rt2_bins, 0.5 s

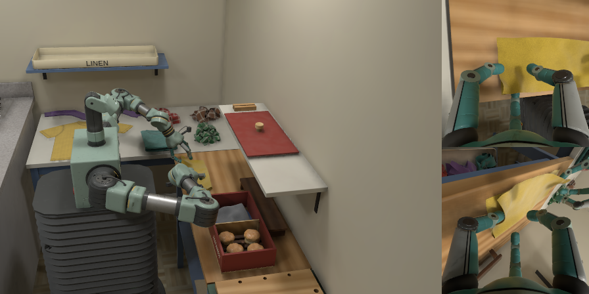R 430 111 45, 38 70 -61, 30 53 79, 45, tips 0 -30 147, 27 15 147, -27 15 147. L 430 321 47, 53 -18 -83, 37 -83 42, 46, tips 0 31 147, 26 -15 147, -27 -16 147. Base. Camera 127 -1540 1156, 22 85 -49, 97 -22 4

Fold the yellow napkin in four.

0 128 128 129 128 128 128 174 128 128 128 128 128 128 128 128 128 128 128 129 128 126 128 173 128 128 128 128 128 128 128 128 128 128 128 128
